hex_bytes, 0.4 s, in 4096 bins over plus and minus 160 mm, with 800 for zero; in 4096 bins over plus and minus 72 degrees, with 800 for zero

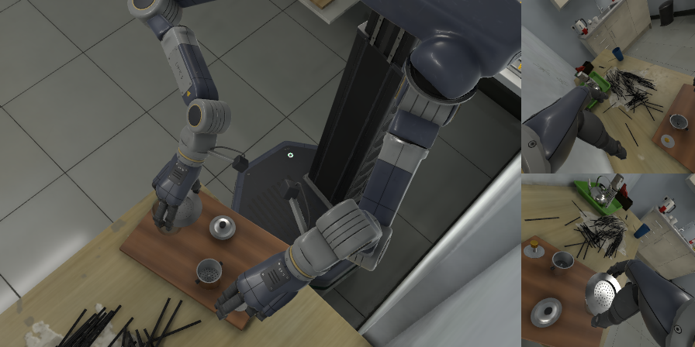R -68 1215 531, 0 100 -1, -58 -1 -81, 89, tips 15 -5 124, 24 98 125, 6 99 125, -10 41 61, -21 40 55. L 72 999 284, -7 100 2, 86 5 50, 96, tips 15 12 123, 23 -106 124, 6 -106 125, -10 -40 66, -22 -39 60. Base. Camera 1363, 8 89 45, 100 -9 0

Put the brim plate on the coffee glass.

68B83E91F8007FA8623A38008008008008008008008008008008008008008008008058007FE800800800000800800800800800800800800800800800800800800800800800800
